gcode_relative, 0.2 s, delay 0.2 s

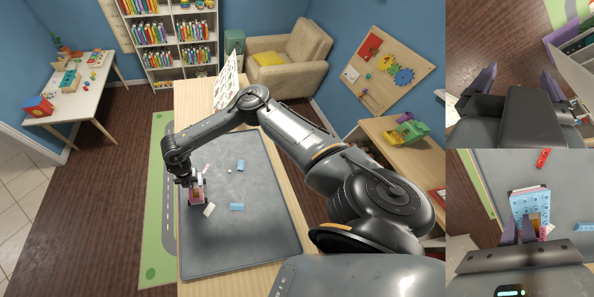R 481 -190 100, 0 0 -100, -73 -68 0, 14. L 208 611 97, 0 0 -100, 0 -100 0, 94. Base. Head -55 58. Camera 200 -57 832, 31 -44 -84, -82 -58 0

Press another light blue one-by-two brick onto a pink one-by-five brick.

T1 G91 G1 X0.1 Y-0.1 Z0.5 A0.0 B0.0 C0.0 S29.3
